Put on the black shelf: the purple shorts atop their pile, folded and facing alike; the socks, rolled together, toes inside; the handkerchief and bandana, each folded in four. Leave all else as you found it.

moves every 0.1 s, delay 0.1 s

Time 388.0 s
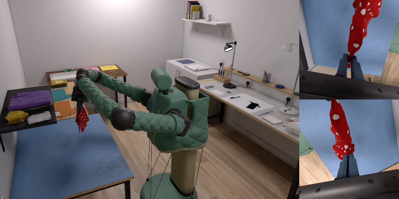C524 R373675639481598492405480475003e381662762 L381675607482598492595520526010e469638512

R490462500500490504500e502487495 L501461505500490505500
R489461498500491505500e506479495 L500462502500491505500
R490461496500493506500e507476495 L499462500500493505500
R490460495499496506500e505480492 L497461498499496506500
R489461494498499506500e501486490 L494461497498499506500
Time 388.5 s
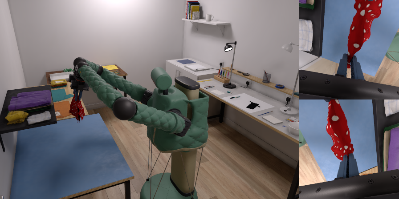C524 R367655639474596489413472460003e385650761 L380655609475596489587527540010e472627518

R487463494497500506500e500489489 L490462495497500506500
R487463494497500506500e500489488 L486463494497500506500
R487463494497500506500e500489487 L484463493498500506500
R489464494498500506500e500489487 L485465492498500505500
R492471494498500505500e500491488 L488472493498500505500
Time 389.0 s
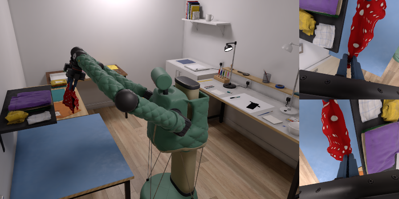C524 R359635636465592484416461462003e387641757 L373635606466593484584538539010e474618524

R494480495 L492480495498500504500
R497489498499500502500 L496489496
R500496499 L499496498
hold
hold
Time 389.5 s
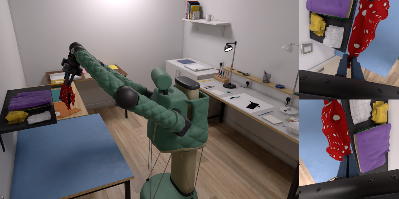C524 R356628634461590482418457462003e388638754 L369629604462591482583542538010e474615527

hold
hold
L503498500
R502498499
hold
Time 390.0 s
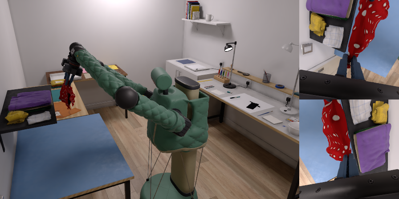C524 R356628634461590482418457462003e388638754 L369628604462591482583542538010e474615527

hold
hold
B500498500
B500493500
L502499500 B500486500
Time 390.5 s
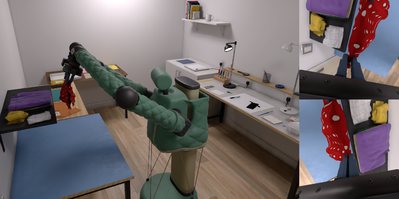C524 R356628634461590482418457462003e388638754 L369628604462591482583542538010e474615527

B500479500
B500473501
B500467501
B500462500
B500458499
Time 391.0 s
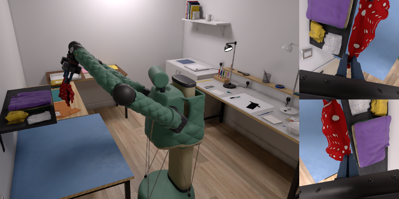C524 R350628647461590482418457462003e382638765 L363629617462591482582542538010e469615538

B500453500
B500449500
B499445500
B499443500
B500443500
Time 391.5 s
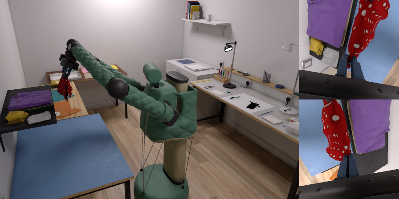C524 R339628672461590482418457462003e372638789 L352629641462591482582542538010e458615562

L502498499 B500441499
B500440500
B500440500
B500443500
B500444500
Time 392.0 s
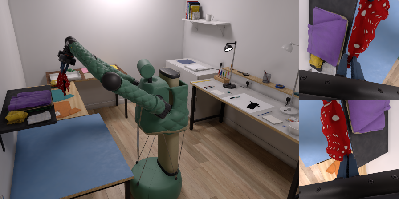C524 R326628701461590482418457462003e358638818 L339629671462591482583542538010e445615590

R503498498 B500448500
B500450500
B500455500
B499460500
B499463500
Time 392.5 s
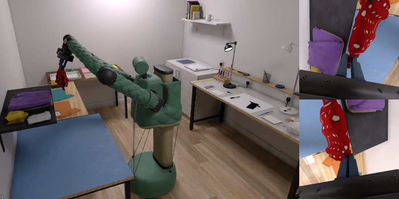C524 R315628725461590482418457462003e347637842 L328628695462591482582542538010e434615615

B500468500
B500476500
B500482500
B500488500
B500495500
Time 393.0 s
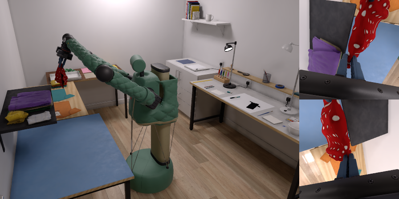C524 R309628738461590482418457462003e340637856 L322628708462591482582542538010e428615629

hold
hold
hold
hold
hold
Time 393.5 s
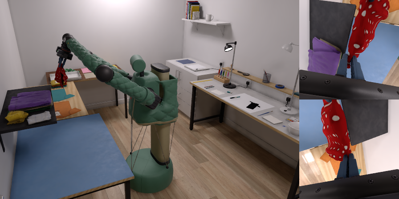C524 R309628738461590482418457462003e340638858 L322628708462591482582542538010e427615631

hold
hold
R502498499
hold
hold
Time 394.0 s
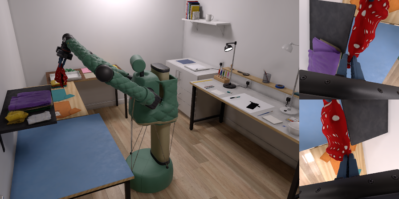C524 R309628738461590482418457462003e340638858 L322628708462591482582542538010e427615631

hold
hold
hold
hold
hold
hold
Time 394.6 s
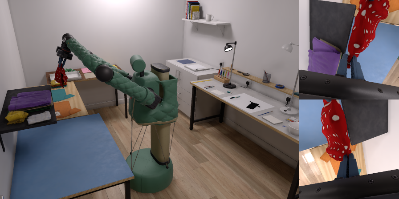C524 R309628738461590482418457462003e340638858 L322628708462591482582542538010e427615631

hold
hold
hold
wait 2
R497496496 L497496497
R490494493500500501500 L490494493500500501500
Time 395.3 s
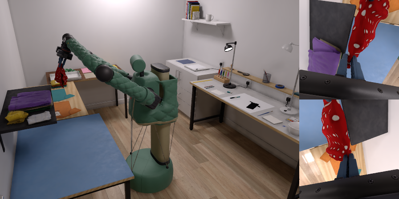C524 R309628738461590482418457462003e340638858 L322628708462591482582542538010e427615631

R483492489 L483492489499500502500
R478490487499500502500 L479490487499500502500
R476489486 L477489486499500502500e488503510
R475489486499500502500 L476490486499500503500e488503510
R475491486499500502500 L477491486499500503500e487505509
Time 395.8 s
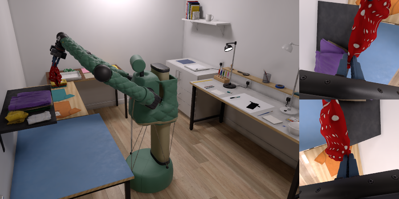C524 R297624732460590481419455463003e338636851 L310624702460590481581544537010e424616634

R475493486499500503500 L476494486499500503500e485508509
R474496485 L475496486e484509510
R473498485499500502500 L474498486499500502500e483509511
R474499486499500502500 L474498486499500502500e483509512
R474498486499500503500 L474498486499500502500e483510512
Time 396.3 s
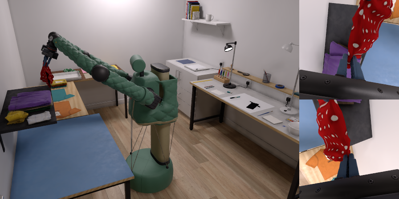C524 R282623724457588480420452463003e336635842 L296623694457588480580548536010e419617638

R475497486 L475498486500500502500e482510513
R475497486499500502500 L475498485500500503500
R475498485499500502500e496501476 L475499485499500503500
R474499485499500503500 L474499486
R475499487 L474499487499500502500
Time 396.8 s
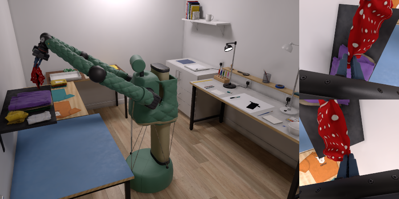C524 R267622717454586479422450464003e335635832 L281623687454586479578551536010e413620643

R474499487499500502500 L473499487
R474498486499500502500 L474499486499500502500e479511522
R474498486499500502500 L475499486499500503500e479510523
R474498486499500503500 L475498486499500503500e478512526
R475499487 L475499487499500503500
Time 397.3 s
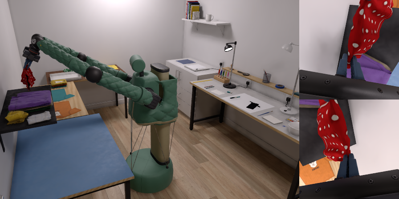C524 R252623709452585477423447465003e334635820 L265623679451585478577553535010e405623652

R475500487499500503500 L474500487499500503500
R474501487499500504500 L474501487498499503500
R473502487499500504500e499505465 L474502487498499503500
R475503487499500503500e500506465 L476505487498500503500
R479507488498500504500e497511472 L479510488499500504500
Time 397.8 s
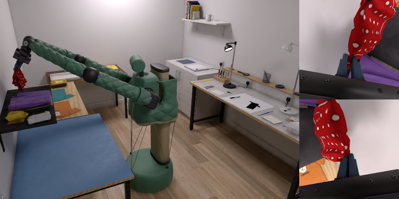C524 R236625702448582476426443465003e333636807 L250624672448582476575557534010e395628665

R482514489498500505500e494515481 L483514490498500505500
R489521495498501504500 L491521494498500505500
R498525499498501504500 L499525498498500504500
R510523503499500504500 L510523503499500503500
R519519507499499503500 L519518508500500502500e508507474
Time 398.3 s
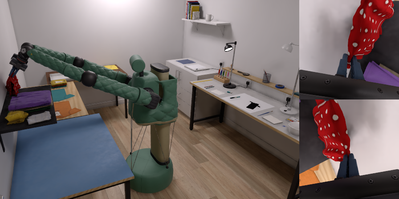C524 R229636699442577474430436468003e331642807 L243636669442577473570564532010e393634662

R525515510499500502500 L525516510500500502500
R526514510499500502500 L526514511499500502500
R526514510499500502500e496512523 L527515510499500502500
R525514510499500502500e498510522 L525514509500501502500
R525512510499499502500e498511520 L525513510500501502500
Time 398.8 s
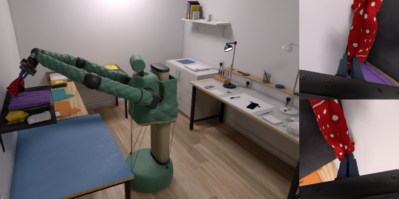C524 R242645705438574472433432469003e328648825 L255645675438573471567568531010e403633643

R525512510499499502500e498512520 L526513510499500502500
R526512510499500502500 L526511510499500502500
R526512510499500502500 L525511511499500502500e507503488
R520509508499500502500 L521509508499500502500e503503493
R515507506 L516507505e501504495
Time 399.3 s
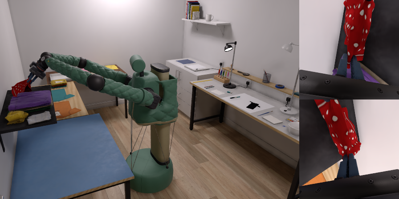C524 R255652711435570470436429470003e329651840 L268652681435570470564572529010e411632633

R509503502 L508503502
R504500500500500500500
hold
hold
hold
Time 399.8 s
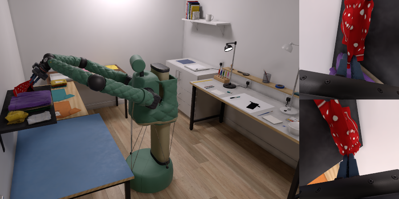C524 R257654712435569470437428471003e329652843 L270654682435570470564572529010e413631631

hold
R501497500 L502498500
R501497501 L502498501
R501498501
hold
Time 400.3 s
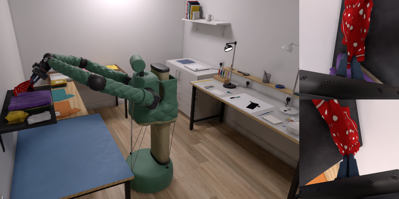C524 R257653712435570470437428471003e329652844 L271653682435570470564572529010e413631631

hold
hold
R506502501499500502500 L505502501500500502500
R510507503498500503500 L510507503499500504500
R514513505498500505500 L515513505498500505500
R518516507497500506500 L518516507497500506500
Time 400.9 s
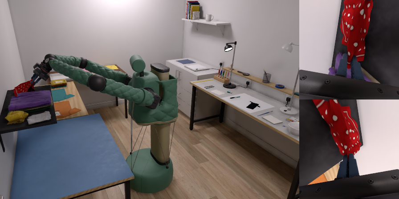C524 R258655713433568469439426472003e329654846 L272655683433568470561574528010e414631629

R520517508497500507500 L519518508497500507500
R520517508497500508500 L520518508497500508500
R520517507496500509500e502515518 L521517507496500509500e504505492
R520515507496500509500 L520514507496500509500
R522511508496499509500 L522511508496500509500
